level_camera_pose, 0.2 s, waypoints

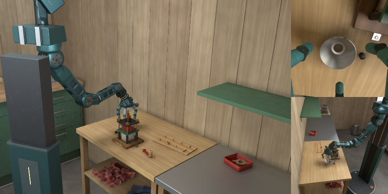R -115 823 1920, 0 100 -1, -91 0 -42, 109, tips 0 -63 153, 54 31 153, -55 32 153. Base. Camera 1766, 1 33 95, 100 -2 0
R471706730500600499409500458109t500500500i500500500m500500500 B500500500

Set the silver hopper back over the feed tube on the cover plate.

R472707731500600501410500457110i500501500m499500500
